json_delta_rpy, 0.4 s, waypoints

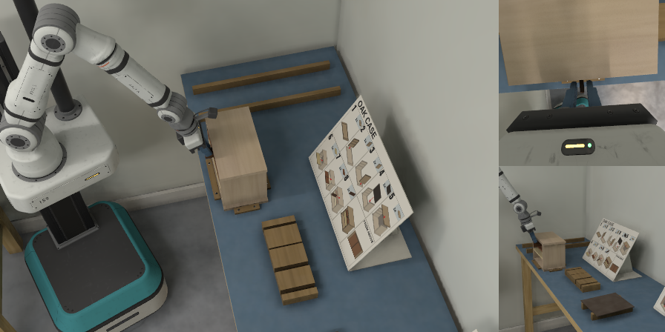R 314 440 163, 12 32 -94, 94 -33 0, 18. Base. Camera 1408 -20 1680, -52 28 -81, 53 85 -4

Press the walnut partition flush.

{"arm": {"position": {"x": -8.4, "y": -24.7, "z": -7.1}}}
